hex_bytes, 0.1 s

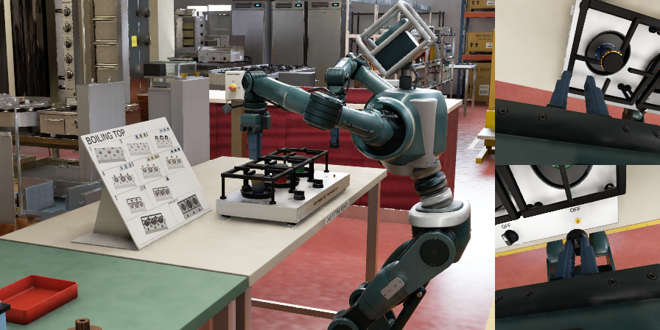R 294 356 2371, 1 100 0, 39 -1 92, 10. L 23 349 2030, 0 100 -2, 39 1 92, 23. Base. Camera 1362, 0 18 98, 100 0 0

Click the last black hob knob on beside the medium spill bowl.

80580C866800800800FFE800800800800800800CA6800800800
